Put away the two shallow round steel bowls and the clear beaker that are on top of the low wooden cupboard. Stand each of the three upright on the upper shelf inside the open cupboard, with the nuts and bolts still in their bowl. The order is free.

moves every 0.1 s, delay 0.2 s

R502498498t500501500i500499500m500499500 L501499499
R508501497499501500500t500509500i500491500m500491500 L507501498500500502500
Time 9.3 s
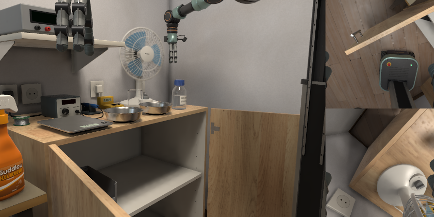C509 R513492635500600500508500400126t500425646i512574647m488574647e558414571 L464492368500600500492500600126t500575645i512426647m488426647e539459374

R517505494497502500500t500512500i500488500m500488500 L516504497500500505500
R525508489493505500500t500511500i500489500m500489500 L526506495500500507500
R529511483489507501500t500508499i500490499m500490499 L534507493499500509500
R528512477485508502500t500507500i500489500m500489500 L538506492499500509500
R524512473484508503500t500506500i500489500m500489500 L539505494500500508500
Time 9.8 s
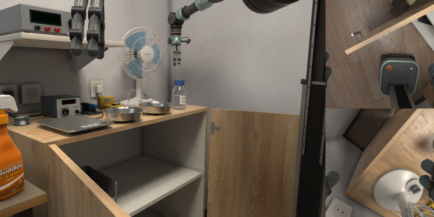C509 R521496631499599490501490401104t500438646i512560647m488560647e563413573 L473495366490600499492500600126t500575645i512426647m488426647e553466372

R518512469483508505500t500506500i500488500m500488500 L539503495500500507500
R513511468483507507500t500507500i500489500m500489500 L538501496500500505500
R508511465483506509500t500508500i500489500m500489500 L539498496500500504500
R501509463484504510500t500508500i500488500m500488500 L539496497
R493507459486502512500t500509500i500488500m500488500 L537494498
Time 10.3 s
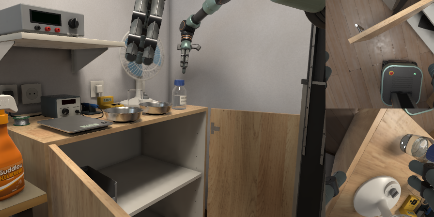C509 R529503615486591462491460409078t500448646i512543647m488543647e569416572 L493496364479598499492500600126t500575645i512426647m488426647e578471365

R485506457487500515500t500509500i500488500m500488500 L533493499
R478504455489498516500t500509500i500488500m500488500 L527493500500500499500
R472503455492496517500t500510500i500488500m500488500 L520494500
R467502454495495516500t500512500i500489500m500489500 L512496500500500499500
R465501457498495515500t500512500i500494500m500494500
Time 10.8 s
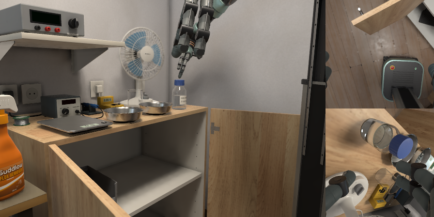C509 R521506595467576444503442419050t500460646i512527647m488527647e575416572 L508492364478598498492500600126t500575645i512426647m488426647e591469359

R464500458501495514500t500513500i500496500m500496500 L501500499
R463500458504494513500
R463499458508493511500t500508497i500492497m500492497
R462499458511492511500t500504500i500499500m500499500
R467500461512491510500t500508497i500494498m500494498
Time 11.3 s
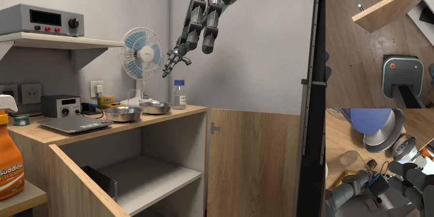C509 R501507572455567441527447420025t500477646i512519647m488519647e576415573 L510492364479598498492500600126t500575645i512426647m488426647e594469358

R470501463514491510500t500515495i500490497m500490497
R476501468514491509500t500501500i500499500m500499500
R482502471514490509500t500496503i500505502m500505502
R487503472514489509500
R491504474513489509500
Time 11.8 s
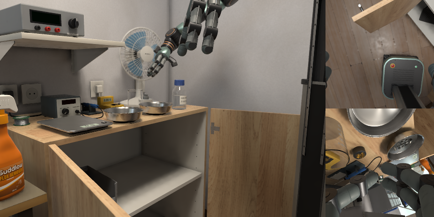C509 R484509552452573451550476417011t500485644i512513645m488513645e576419571 L510492364479598498492500600126t500575645i512426647m488426647e593469358

R493504475513489510500
R496505477513489510500t500499500
R498505478513489509500i500501500m500501500
R500506478513489509500
R501507478513490509500
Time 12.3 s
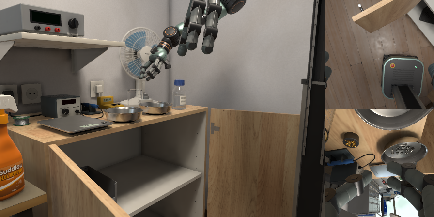C509 R480512539449575458568505427019t500481646i512517647m488517647e579428567 L510492364479598498492500600126t500575645i512426647m488426647e593469358

R502508477513490509500
R503510476514490509500
R504511476515490510500
R504512475515491510500
R505512474515492509500
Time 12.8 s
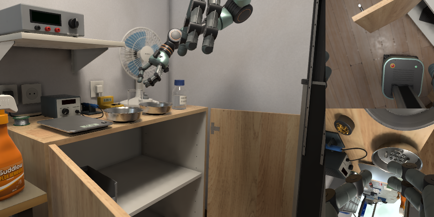C509 R480516529444576466576531443020t500481646i512518647m488518647e584437561 L510492364479598498492500600126t500575645i512426647m488426647e593469358

R506512473516493508500
R507512471517494508500
R508510469518496507500
R510508469519497506500
R510506470518498505500
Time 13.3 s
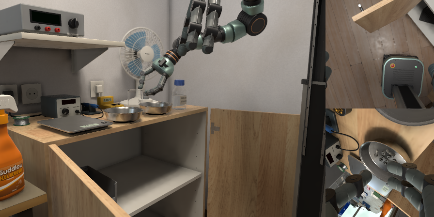C509 R483524513435574482575558468020t500481646i512518647m488518647e596456537 L510492364479598498492500600126t500575645i512426647m488426647e593469358

R509506471517499503500
R508505474516499501500
R506505478513500500500
R504507485509500500500
R502509491506500500500
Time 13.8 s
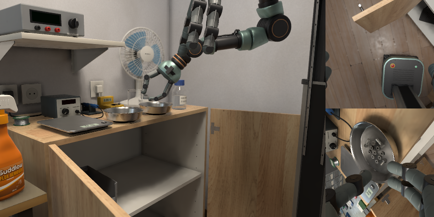C509 R487526500432573501573568487020t500481646i512518647m488518647e603464511 L510492364479598498492500600126t500575645i512426647m488426647e593469358

R501507495504500500500
hold
hold
hold
hold
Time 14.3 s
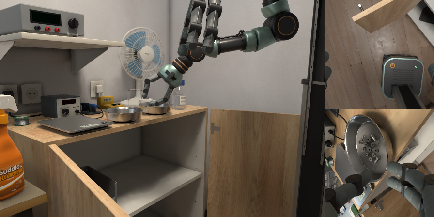C509 R487530496432573507573568493020t500481646i512518647m488518647e604466498 L510492364479598498492500600126t500575645i512426647m488426647e593469358

hold
R501499501 L501499500
hold
R501499500
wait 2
R496504504
R491510508
R488518508 L501499501
